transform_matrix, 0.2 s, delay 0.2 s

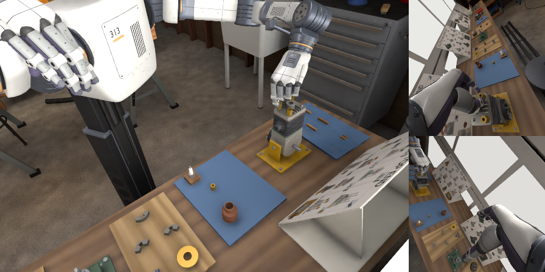R 293 -345 494, 0 0 -100, 100 0 0, 96, tips 15 -12 123, 21 106 124, 4 106 125, -13 107 122, -28 104 102. L 559 59 224, 0 1 -100, 24 97 1, 7, tips 17 -32 124, 16 -62 125, 7 -45 62, -10 -42 56, -22 -41 51. Base. Camera 659 -577 668, -37 65 -67, 91 41 -10
right matrix: 0.001 1.000 0.001 0.293 1.000 -0.001 0.001 -0.345 0.001 0.001 -1.000 0.494; gripper: 0.096; thumb: 0.015 -0.012 0.123; index: 0.021 0.106 0.124; middle: 0.004 0.106 0.125; ring: -0.013 0.107 0.122; little: -0.028 0.104 0.102
left matrix: -0.971 0.237 -0.005 0.559 0.237 0.971 0.008 0.059 0.007 0.006 -1.000 0.224; gripper: 0.007; thumb: 0.017 -0.032 0.124; index: 0.016 -0.062 0.125; middle: 0.007 -0.045 0.062; ring: -0.010 -0.042 0.056; little: -0.022 -0.041 0.051
base: 0.000 0.000 0.000

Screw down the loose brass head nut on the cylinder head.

right matrix: 0.001 1.000 0.002 0.292 1.000 -0.001 -0.001 -0.344 -0.001 0.002 -1.000 0.495
left matrix: -0.829 -0.559 -0.010 0.558 -0.559 0.829 0.006 0.060 0.005 0.010 -1.000 0.227; gripper: 0.008; thumb: 0.016 -0.031 0.124; middle: 0.007 -0.044 0.066; ring: -0.010 -0.040 0.062; little: -0.021 -0.039 0.056
base: 0.000 0.000 0.001
